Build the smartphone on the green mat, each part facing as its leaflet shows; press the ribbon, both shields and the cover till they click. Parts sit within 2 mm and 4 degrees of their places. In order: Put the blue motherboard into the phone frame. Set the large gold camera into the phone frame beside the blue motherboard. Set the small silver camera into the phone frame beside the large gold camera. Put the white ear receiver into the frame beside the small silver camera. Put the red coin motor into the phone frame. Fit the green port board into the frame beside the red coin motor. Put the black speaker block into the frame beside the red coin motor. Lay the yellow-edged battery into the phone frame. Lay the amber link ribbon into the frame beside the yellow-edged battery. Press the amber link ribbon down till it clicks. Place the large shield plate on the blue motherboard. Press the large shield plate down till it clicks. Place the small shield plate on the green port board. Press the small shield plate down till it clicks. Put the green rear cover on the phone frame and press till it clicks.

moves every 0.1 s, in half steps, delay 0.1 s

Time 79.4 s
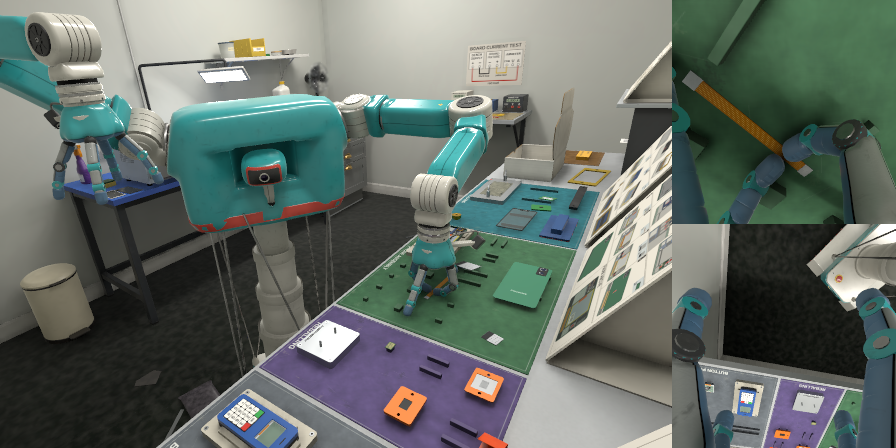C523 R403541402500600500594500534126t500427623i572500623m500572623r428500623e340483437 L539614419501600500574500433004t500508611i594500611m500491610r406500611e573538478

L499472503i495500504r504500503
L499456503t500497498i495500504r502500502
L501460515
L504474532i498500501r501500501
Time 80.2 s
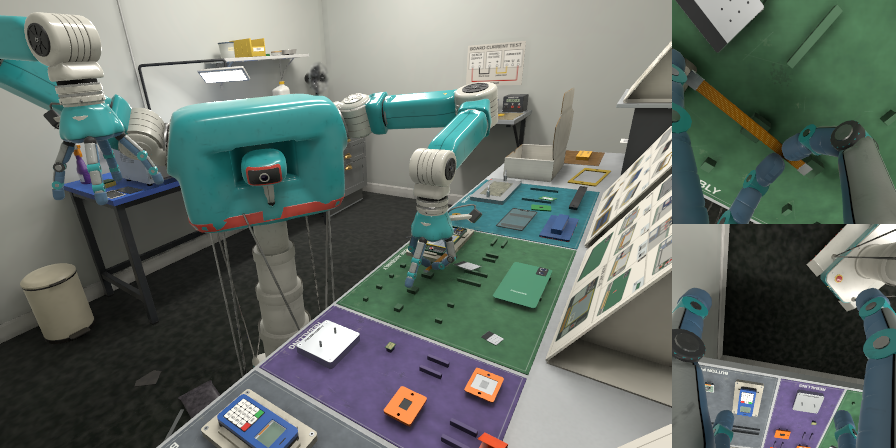C523 R403541402500600500594500534126t500427623i572500623m500572623r428500623e340483437 L541603431501600500575500434004t500508612i587500616m500491611r410500614e580530489

L512496603501494502500
L514502602500494500500
L515512603
L512516598502496499500
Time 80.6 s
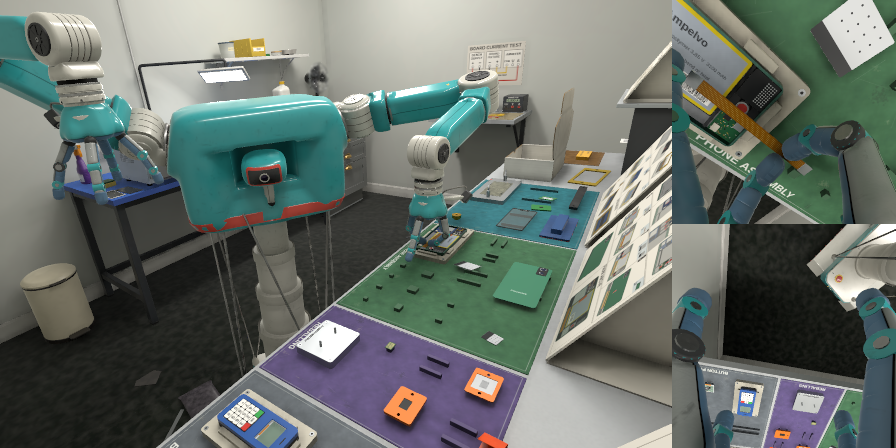C523 R403541402500600500594500534126t500427623i572500623m500572623r428500623e340483437 L544603454500600500578500438004t500508612i587500615m500491611r413500616e587526508

L508516570
L505510543501498502500
L501504520
hold
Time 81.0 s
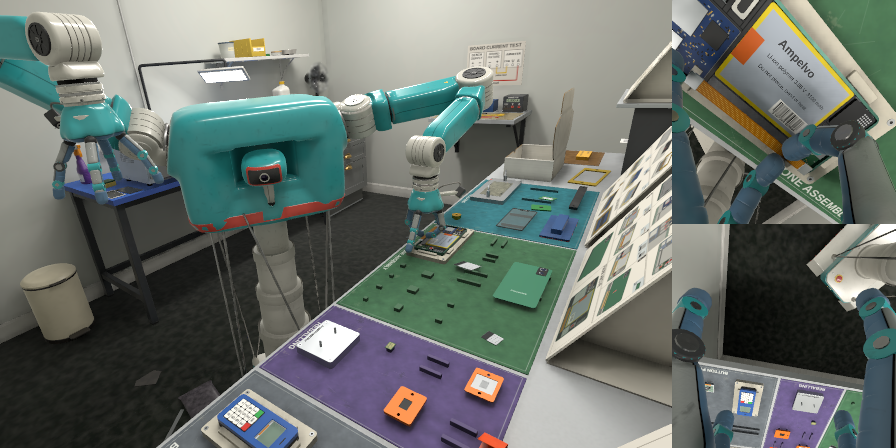C523 R403541402500600500594500534126t500427623i572500623m500572623r428500623e340483437 L546606470500600500580500439004t500508612i587500615m500491611r413500616e589525522

hold
L501506502499500498500
L501512502
L501512502499500498500
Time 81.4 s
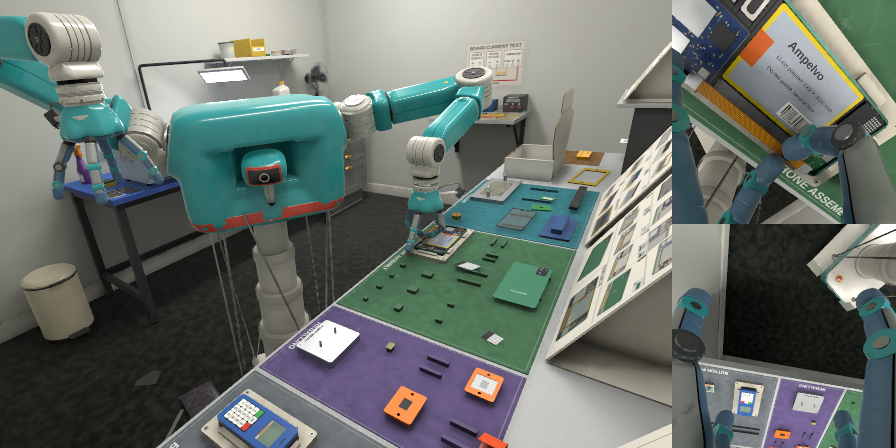C523 R403541402500600500594500534126t500427623i572500623m500572623r428500623e340483437 L546607471500600500580500440004t500508612i587500615m500491611r413500616e589525522

L500508500
hold
hold
Lt500498498i499500501m500503498r497500498
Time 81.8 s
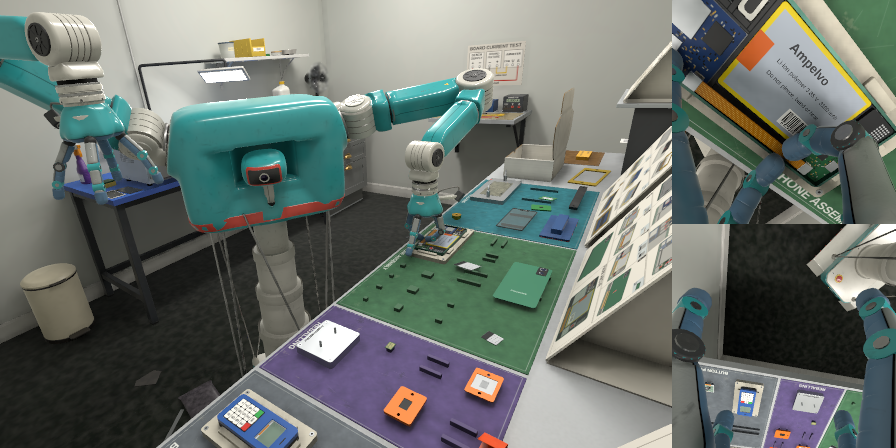C523 R403541402500600500594500534126t500427623i572500623m500572623r428500623e340483437 L546609471501600500580499440004t500508612i588500615m500491611r413500616e589526522

Lt500499499m500501499r499500499
Lt500501500i499500500m500499500r499500500
Lt500502500i500500499m500498500
Lt500504500i500500499m500496500r501500501
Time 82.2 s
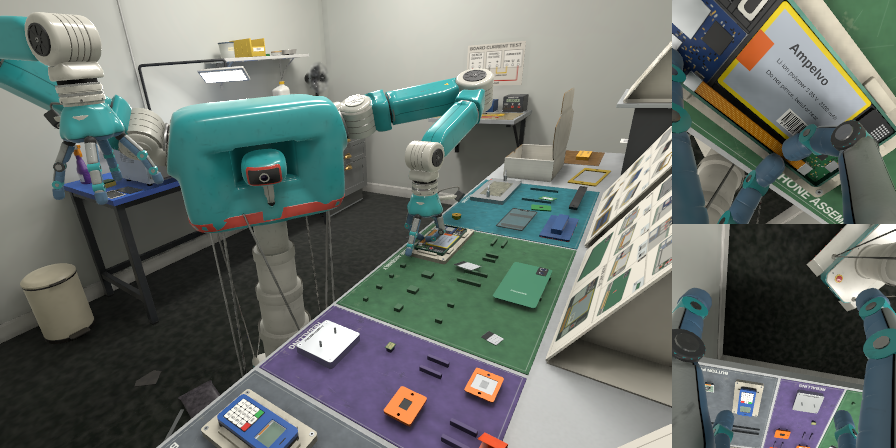C523 R403541402500600500594500534126t500427623i572500623m500572623r428500623e340483437 L546609471501600500580499440004t500508612i588500615m500491611r412500616e589526521

Lt500504500i500500501m500496500
Li499500501
Li499500501
hold
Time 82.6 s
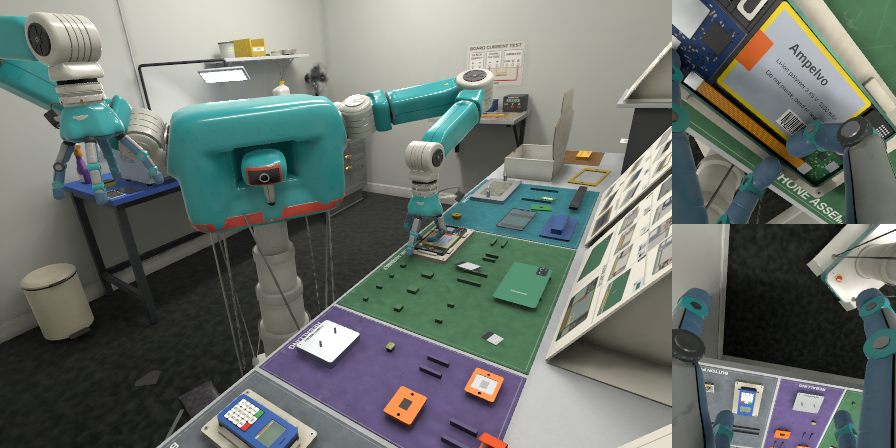C523 R403541402500600500594500534126t500427623i572500623m500572623r428500623e340483437 L546609471501600500580499440012t500512612i589500615m500487611r413500616e589526521

L501496502
L501492502
L498488501
L498486501t500501500i503500498r496500497
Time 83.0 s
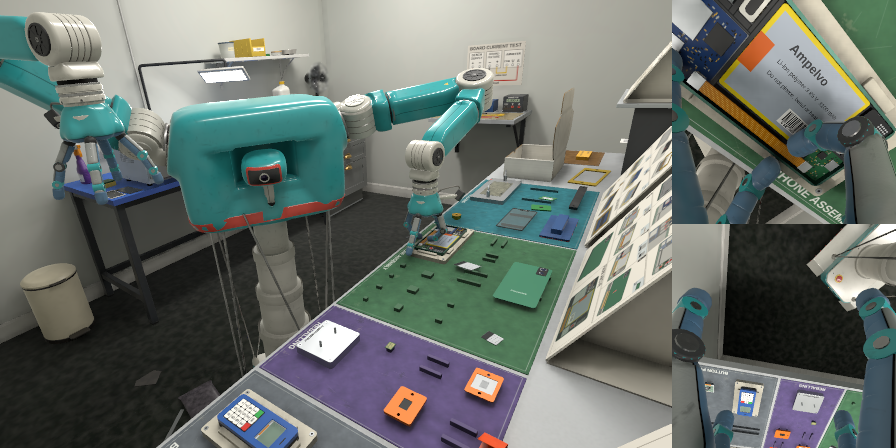C523 R403541402500600500594500534126t500427623i572500623m500572623r428500623e340483437 L546608471501600500580499440013t500513612i588500615m500486611r413500616e589526522

L501490502i505500496r495500496
Li506500495r493500494
Li505500496r494500495
Li504500497r494500495
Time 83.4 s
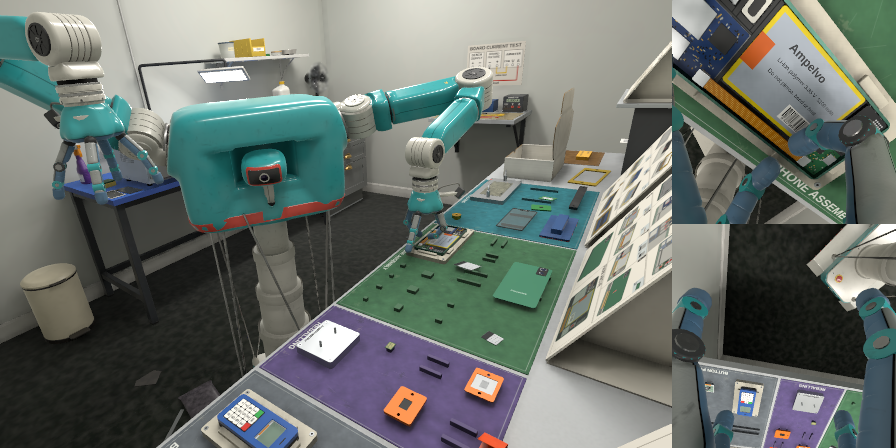C523 R403541402500600500594500534126t500427623i572500623m500572623r428500623e340483437 L546607471501600499580499440014t500514612i593500611m500486611r410500614e589525522

hold
L501498502500510500500r495500495
L502498504500522500500r497500497
L503498505500544500500r497500497e499492503
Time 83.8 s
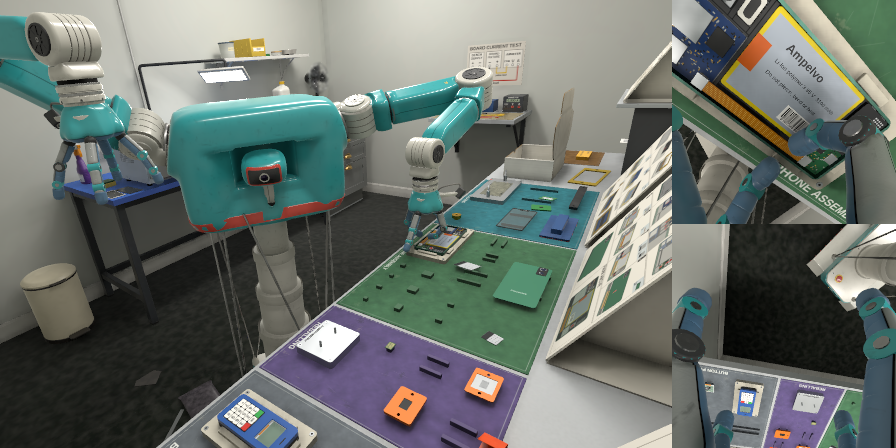C523 R403541402500600500594500534126t500427623i572500623m500572623r428500623e340483437 L546607471501600500576499435014t500514612i596500609m500486611r406500611e589525523

L502496508500564500500
L505496509500570500500
L506498511502572499500
L505498509502572499500
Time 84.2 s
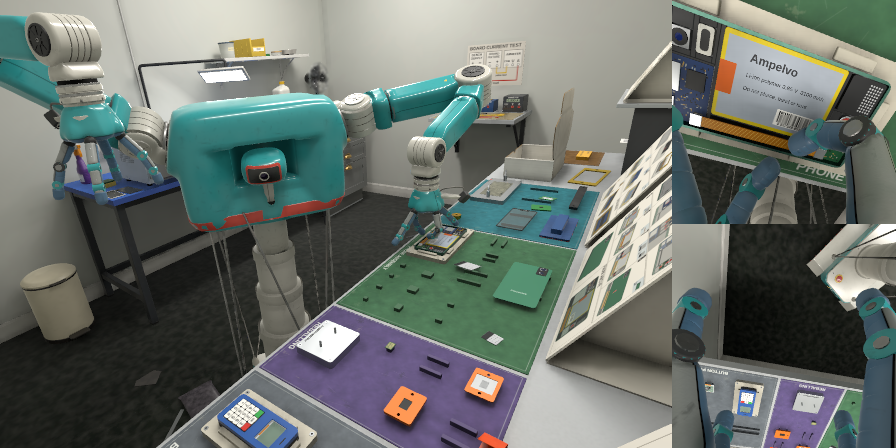C523 R403541402500600500594500534126t500427623i572500623m500572623r428500623e340483437 L547607473500600499539499408014t500514612i596500609m500486611r407500611e589524524

L505498509500572500500
L505498509500574500500
L505498509500574500500
L505498509502572499500e499490507
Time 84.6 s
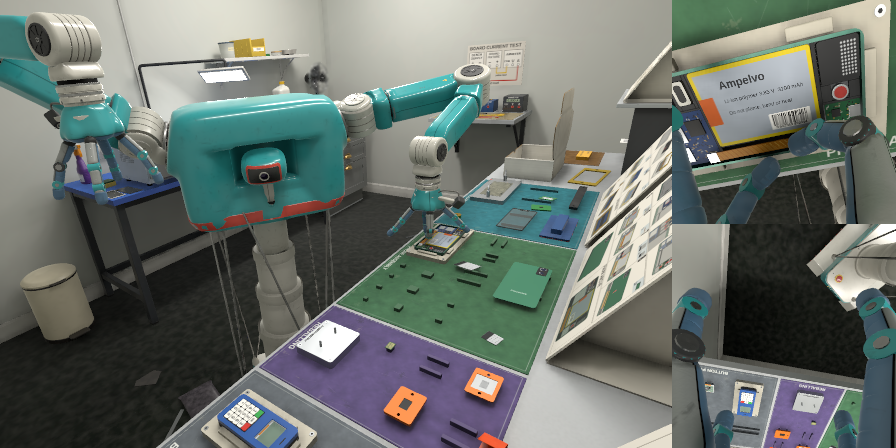C523 R403541402500600500594500534126t500427623i572500623m500572623r428500623e340483437 L548607474500600500484500401014t500514612i596500609m500486611r407500611e589523527

L505496509501568497500
L504496507500552500500
L503500505500532500500
L501506502500514500500
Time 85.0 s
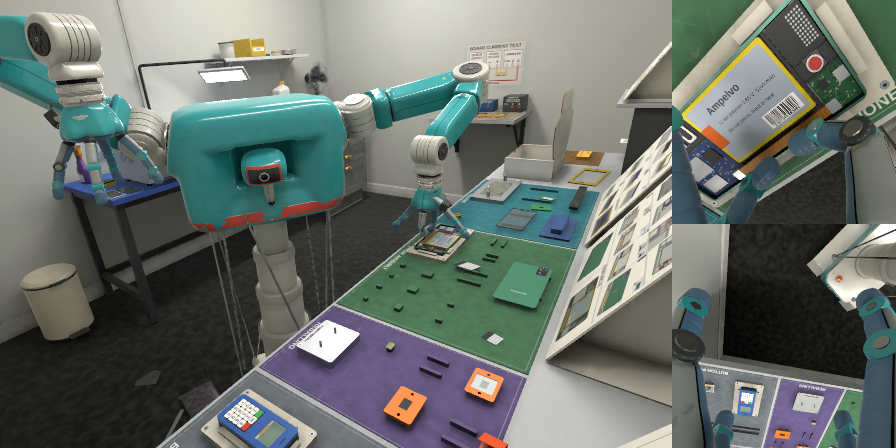C523 R403541402500600500594500534126t500427623i572500623m500572623r428500623e340483437 L549607476500600500443500418014t500514612i596500609m500486611r407500611e588522528

L500514500500504500500
L500516500
L499514503
L499514503t500500501m500500501
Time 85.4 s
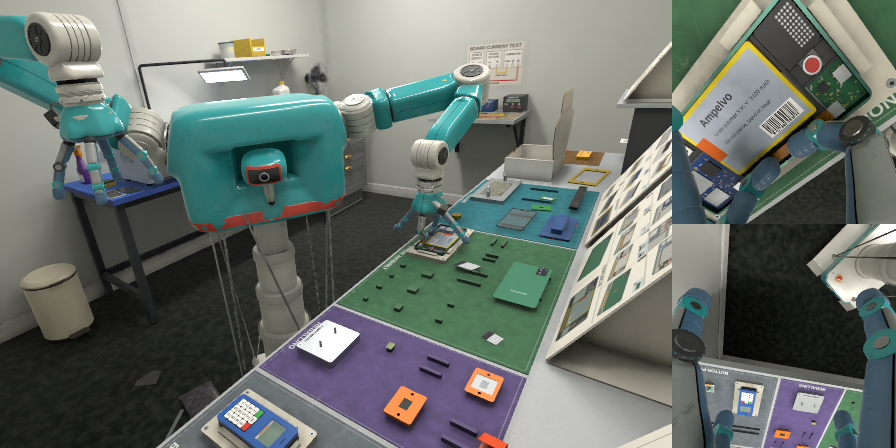C523 R403541402500600500594500534126t500427623i572500623m500572623r428500623e340483437 L550609476500600500440500420013t500513610i596500609m500486610r407500611e588523528

L499518503t500499500m500502500r498500498
Li496500503r499500500
Li495500504r501500501
Li495500504
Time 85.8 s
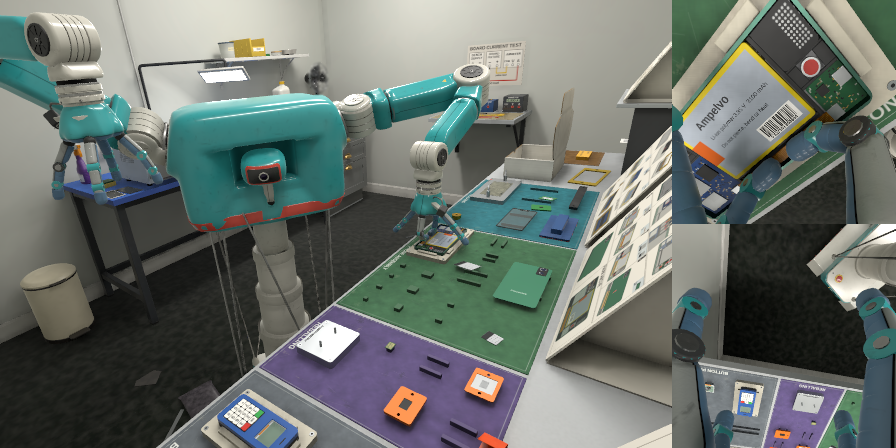C523 R403541402500600500594500534126t500427623i572500623m500572623r428500623e340483437 L549610476500600499440500420010t500511608i594500610m500488608r407500611e589524527

Li496500503m500500502r502500501
Li495500503
hold
Li497500502r504500503
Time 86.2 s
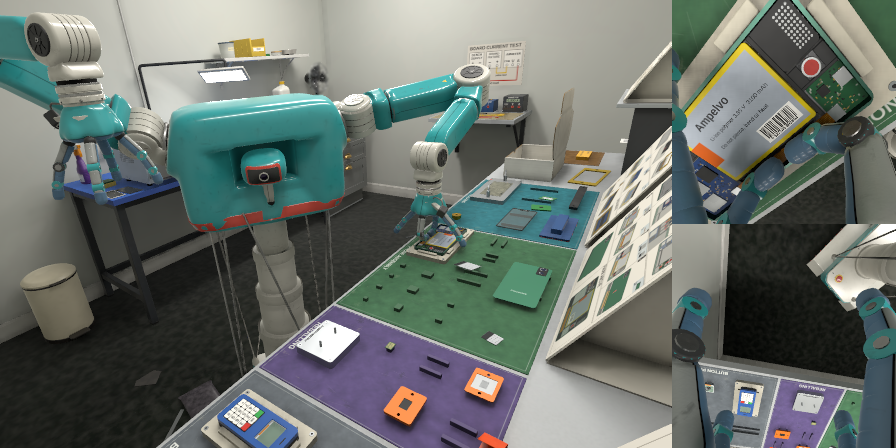C523 R403541402500600500594500534126t500427623i572500623m500572623r428500623e340483437 L549610476500600499440500420007t500510607i588500614m500490607r409500613e589524527

hold
hold
hold
hold
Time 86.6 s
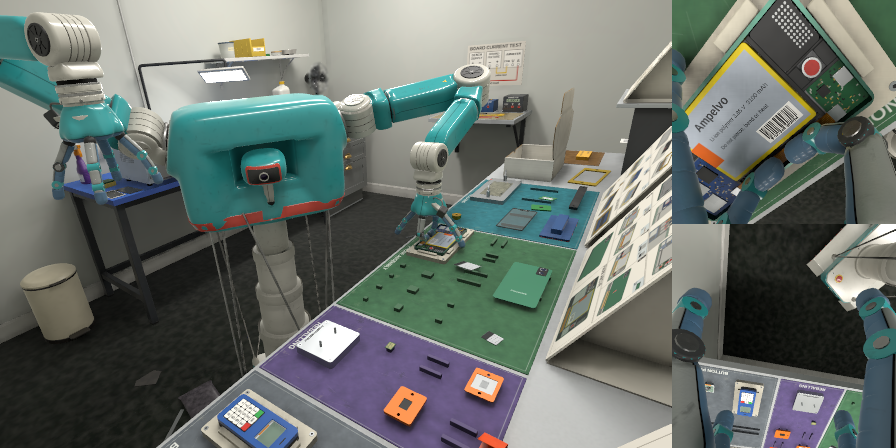C523 R403541402500600500594500534126t500427623i572500623m500572623r428500623e340483437 L549611476500600499440500420007t500510607i586500616m500490607r413500616e589524527

hold
L502496504
L502480504t500505504i502500499m500494504r498500499
L499472503t500513504i506500496m500486504r494500495
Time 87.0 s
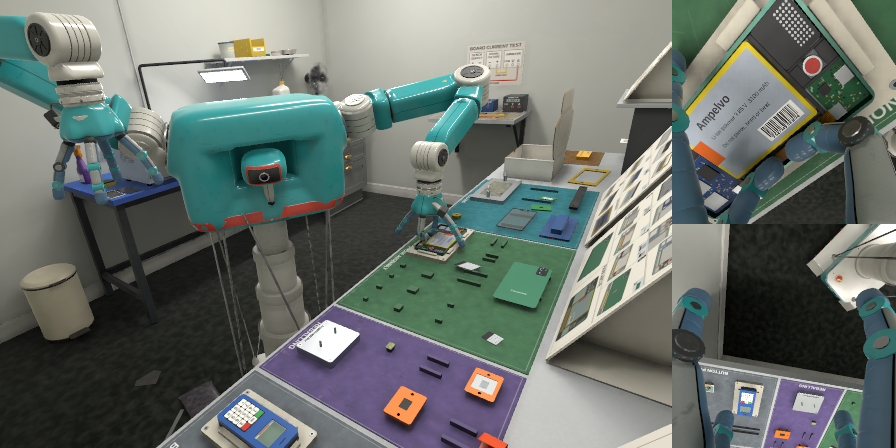C523 R403541402500600500594500534126t500427623i572500623m500572623r428500623e340483437 L550610476500600500440500420009t500512609i586500616m500489609r413500616e589524527

L498472501500498500500t500517501i509500493m500482502r492500494
L502478492500490500500t500515500i508500494m500484501r496500497
L509484479499476498500r496500497
L514482458496452497500r497500497
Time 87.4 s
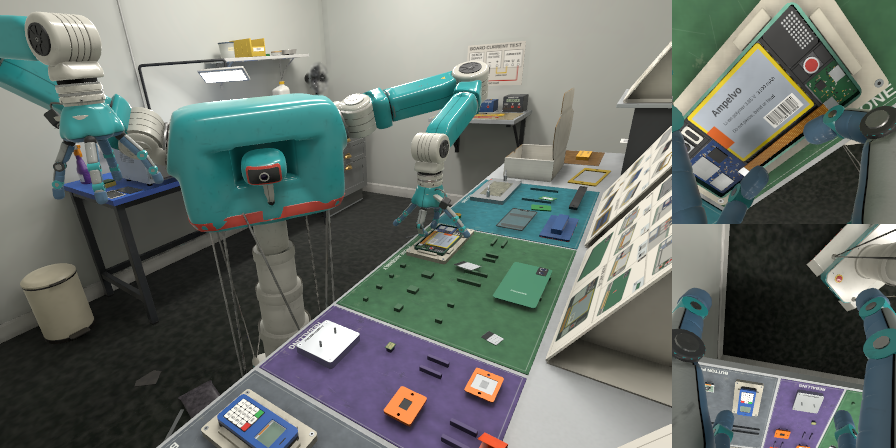C523 R403541402500600500594500534126t500427623i572500623m500572623r428500623e340483437 L550605474500600500445500417043t500529611i595500609m500472611r407500611e588521529

L518478440496432497500r497500497
L521482430496424497500r497500497e498504446
L522490427495422496500e496502441
L521500430497422495500
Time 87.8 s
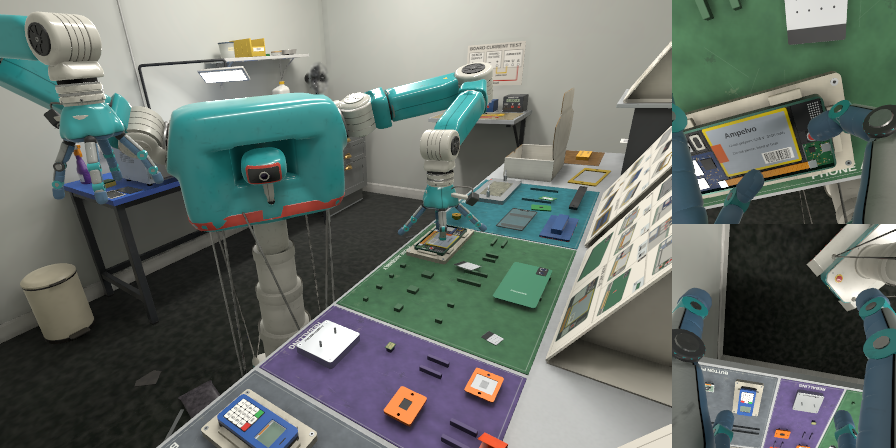C523 R403541402500600500594500534126t500427623i572500623m500572623r428500623e340482437 L555601461503600498492499400048t500531611i597500608m500469611r407500611e588522521

L521508430498424496500
L521514430497424495500
L519520435499426494500
L513518452500444496500
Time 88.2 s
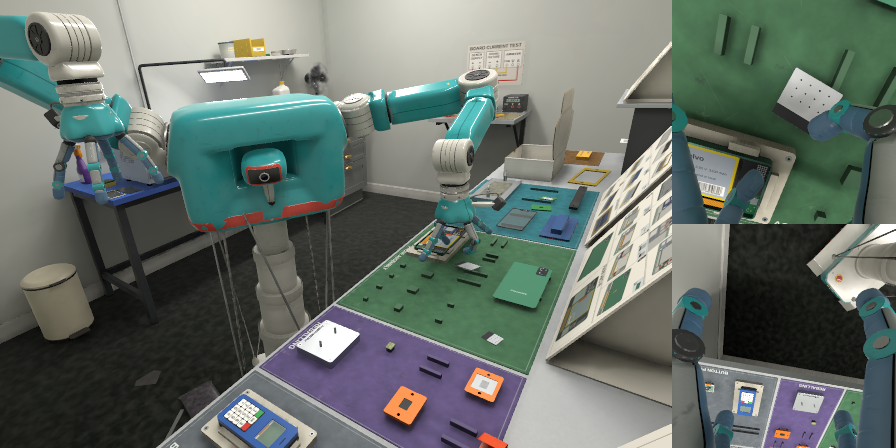C523 R403541402500600500594500534126t500427623i572500623m500572623r428500623e340483437 L559604445508600501549497413049t500531611i597500608m500469611r407500611e586525507

L508512473501466497500
L503504489499484498500
hold
hold
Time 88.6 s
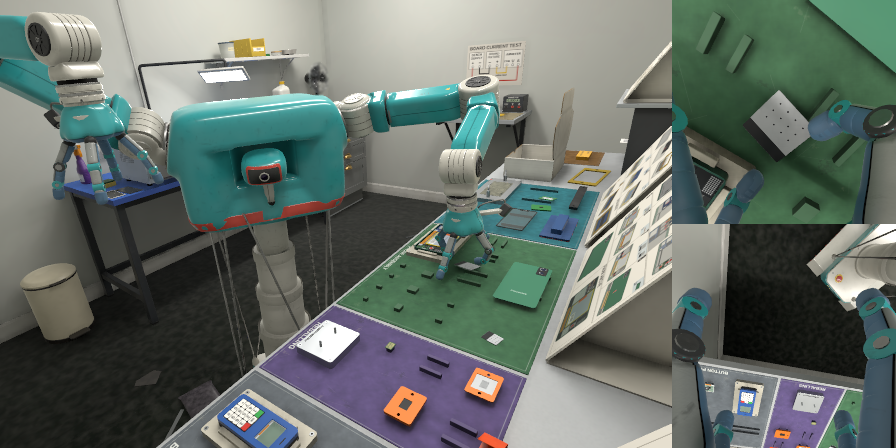C523 R403541402500600500594500534126t500427623i572500623m500572623r428500623e340483437 L561607439509600503568496426049t500531611i597500608m500469611r407500611e585529500

L501498502
L501500502
L500510500
L500520496
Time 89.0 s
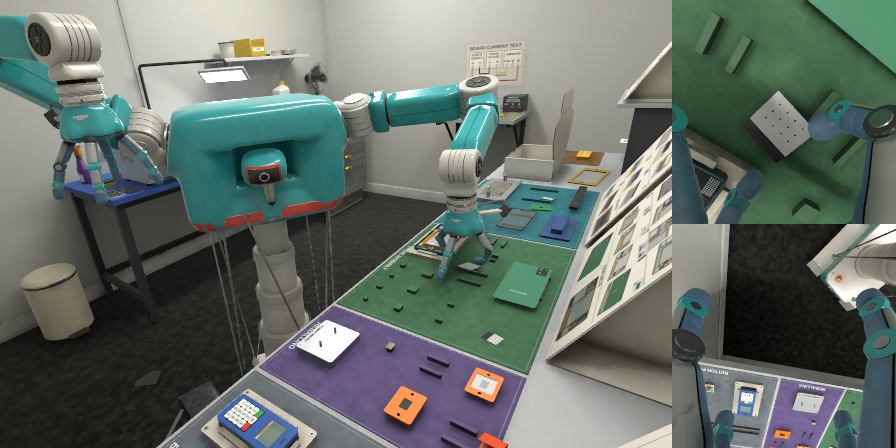C523 R403541402500600500594500534126t500427623i572500623m500572623r428500623e340483437 L561608439509600503567496426049t500531611i597500608m500469611r407500611e585529500

L501518497499502498500
L500510500
hold
L499500503
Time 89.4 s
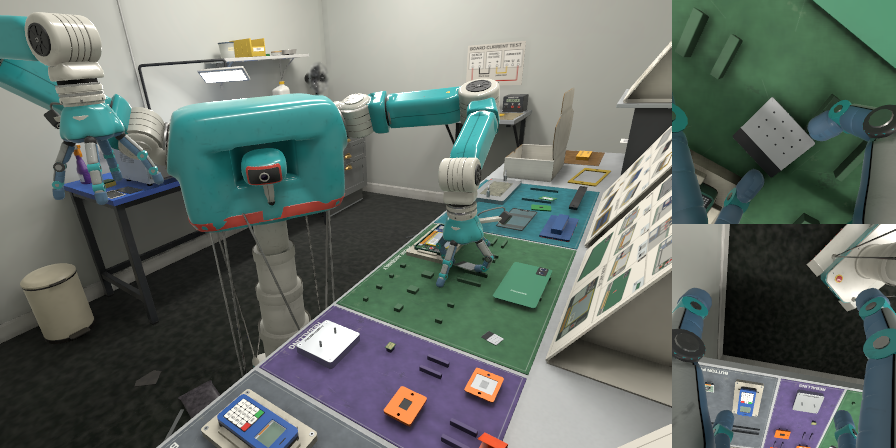C523 R403541402500600500594500534126t500427623i572500623m500572623r428500623e340483437 L561611439510599503567495426049t500531611i597500608m500469611r407500611e584531498

hold
hold
L500498500t500496500m500504500
Lm500505500
Lt500496500m500505500
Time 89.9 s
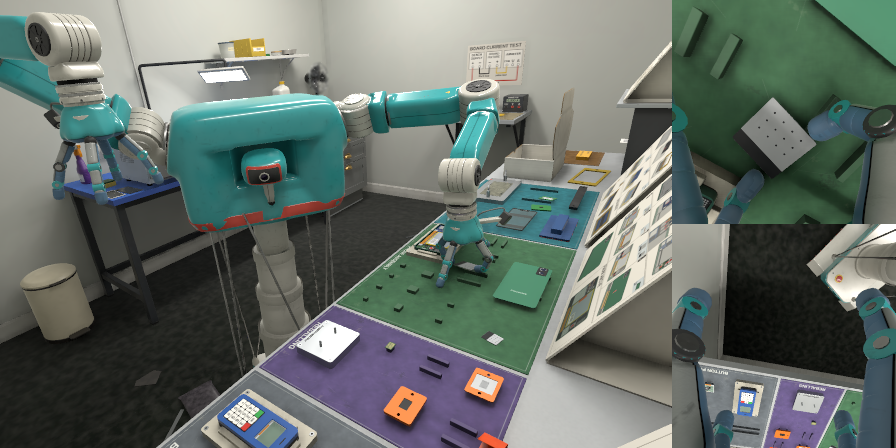C523 R403541402500600500594500534126t500427623i572500623m500572623r428500623e340483437 L561612439510599502567495426047t500530611i597500608m500470611r406500611e584531498

Lm500505500
L499494503t500494500m500505500
L499488503t500497499m500502499r498500498
L500478500t500497499i497500502m500503498r500500499
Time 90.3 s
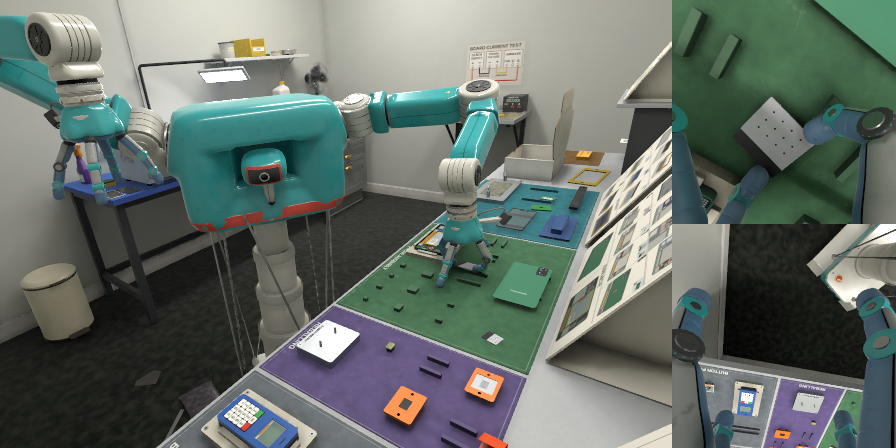C523 R403541402500600500594500534126t500427623i572500623m500572623r428500623e340483437 L561611439510599502567495426039t500526612i597500608m500475612r406500611e584531499

L499468503t500498498i496500503m500504497r501500501
L499472514498498501500i496500503r501500501
L499480528499496503500i495500504
L502480554500494504500
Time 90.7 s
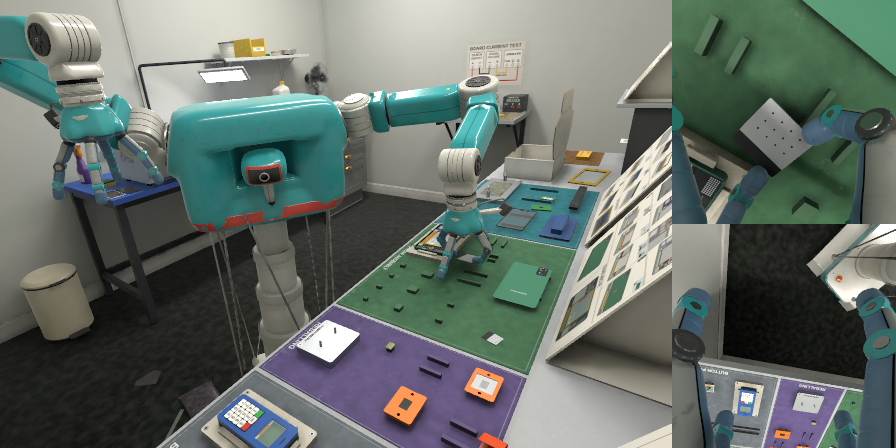C523 R403541402500600500594500534126t500427623i572500623m500572623r428500623e340483437 L561606440510599502567495426039t500526611i593500611m500474611r409500613e585528501

L501476577498490505500i496500503r501500500e514474568
L500478589498490505500i496500503e512470582
L499486591498490505500e507474585
L500494589498490505500r504500502
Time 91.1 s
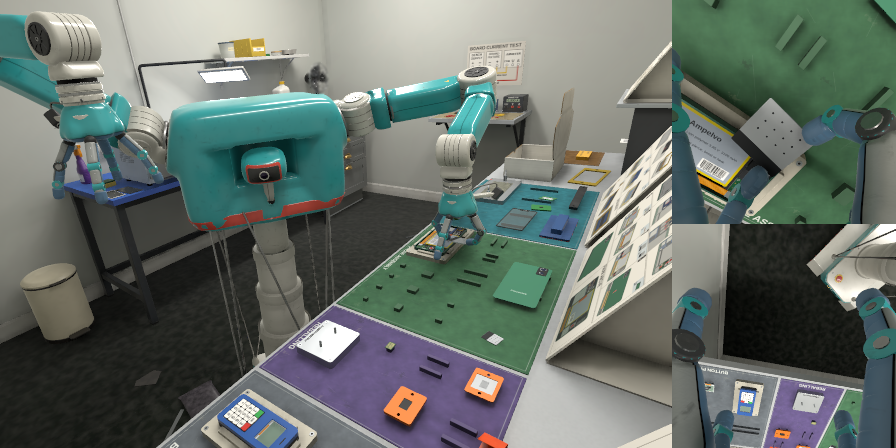C523 R403541402500600500594500534126t500427623i572500623m500572623r428500623e340482437 L561602455506600501572497430039t500526611i588500615m500474611r410500614e588523515

L500498589498490505500
L501508590498490505500
L500514584498490505500
L499514562500492504500
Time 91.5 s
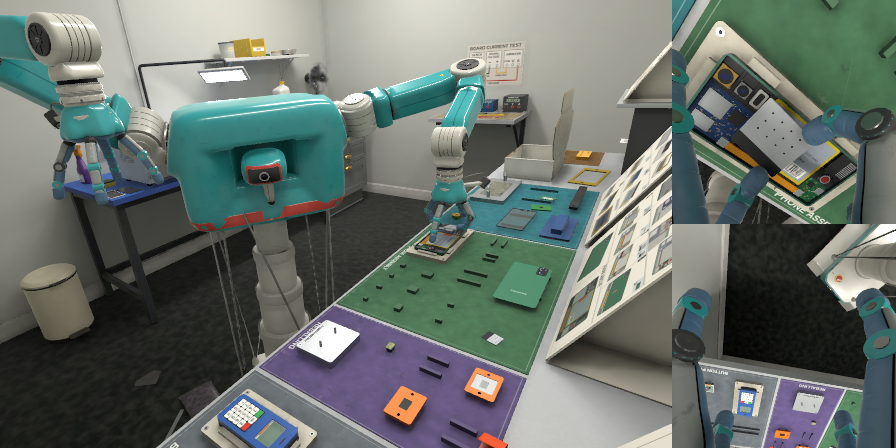C523 R403541402500600500594500534126t500427623i572500623m500572623r428500623e340483437 L561602474502600500577498436039t500526611i586500616m500474611r413500615e587519535

L500508538
L501504518501498502500
hold
hold
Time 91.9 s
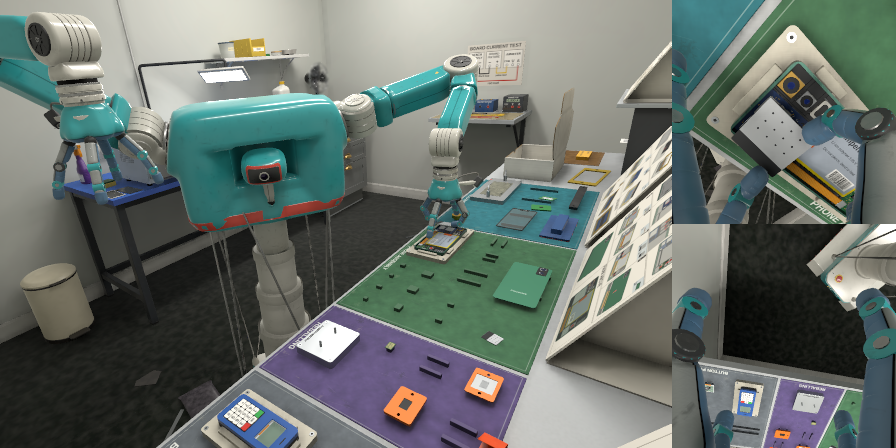C523 R403541402500600500594500534126t500427623i572500623m500572623r428500623e340483437 L561605484500600500580500440039t500526611i586500616m500474611r414500615e585517543

hold
L499506498501504502500
L499516498502506504500
L500516500
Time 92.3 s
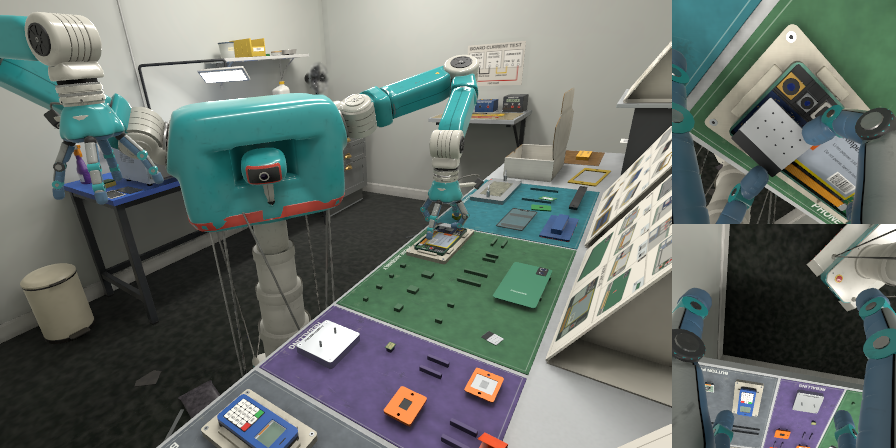C523 R403541402500600500594500534126t500427623i572500623m500572623r428500623e340483437 L561606484499600501579502438039t500526611i586500616m500474611r414500615e586518543

L498510501
L498504501
L501500502t500498499r500500501
hold
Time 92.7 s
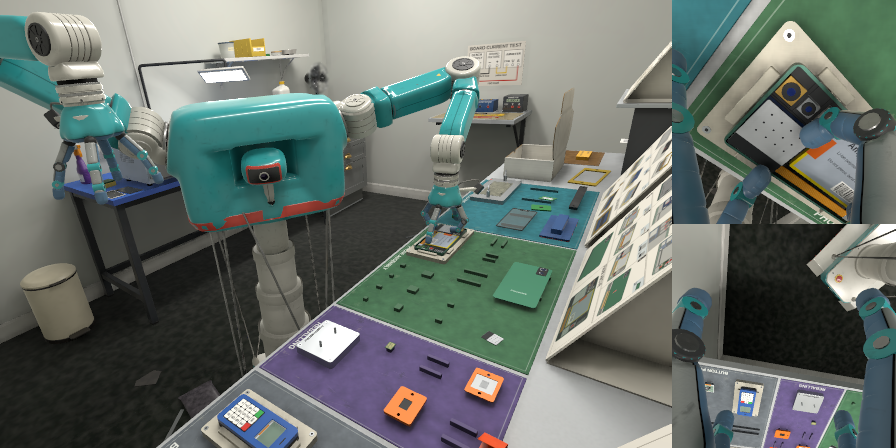C523 R403541402500600500594500534126t500427623i572500623m500572623r428500623e340483437 L561609484498600501578502438033t500524610i586500616m500477610r413500615e586519541

Lt500499500m500501500
hold
Lt500499500m500501500
L500498500500500500500m500501500
Lt500499500m500501500
Lt500499500m500501500
Lt500499500m500501500
Lt500499500m500501500
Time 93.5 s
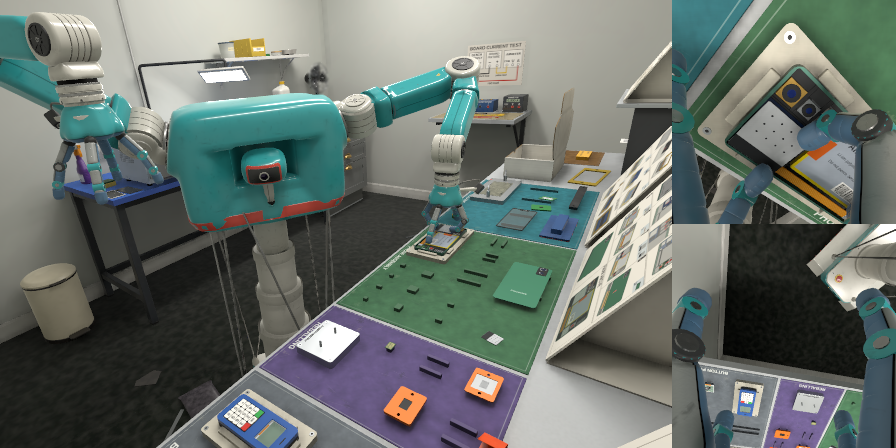C523 R403541402500600500594500534126t500427623i572500623m500572623r428500623e340483437 L561609484497600501578502438028t500521610i586500616m500480609r413500616e586519542

Lt500499500m500501500
Lt500499500m500501500
Lt500499500m500501500
Lt500499500m500501500
Lt500499500m500501500
Lt500499500m500501500
Lt500499500m500501500
Lt500499500m500501500
Lt500499500m500501500
Lt500499500m500501500
Lt500499500m500501500
Lt500499500m500501500
Lt500499500m500501500
Lt500499500m500501500
Lt500499500m500501500
Lt500499500m500501500
Lt500499500m500501500
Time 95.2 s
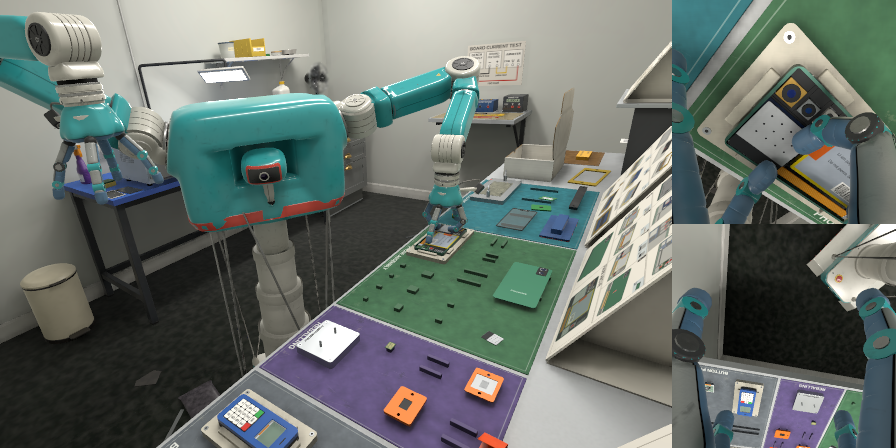C523 R403541402500600500594500534126t500427623i572500623m500572623r428500623e340483437 L561609484497600501578502438020t500517610i586500616m500484609r413500616e586519542

Lm500501500
Lt500499500m500501500
Lm500501500
Lt500499500m500501500
Lm500501500
Lt500499500m500501500
Lm500501500
Lt500499500m500501500
Lm500501500
Lt500499500
Lm500501500
Lt500499500
Lm500501500
Lt500499500
Lm500501500
hold
Lt500499500m500501500
hold
Lm500501500
hold
